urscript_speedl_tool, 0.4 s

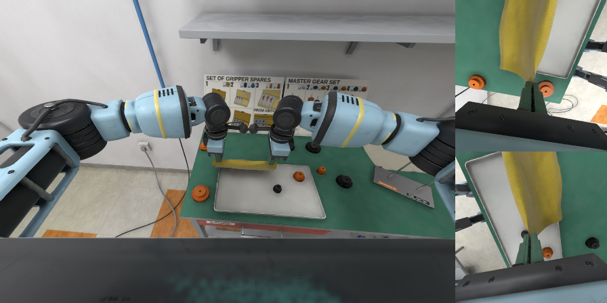R 161 442 344, 0 100 0, 8 0 100, 3. L -32 441 356, 1 100 0, -9 0 -100, 3. Base. Head 0 49. Camera 1419, 0 75 66, 100 0 0

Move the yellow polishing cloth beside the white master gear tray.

speedl(in_tool([0.000, -0.071, 0.067, 0.00, 0.00, 0.00]), a=5) # right
rq_move(242) # right
speedl(in_tool([0.000, 0.072, 0.068, 0.00, 0.00, 0.00]), a=5) # left
rq_move(243) # left
set_base([0.000, 0.000, 0.000])
set_head([0.00, 0.00])
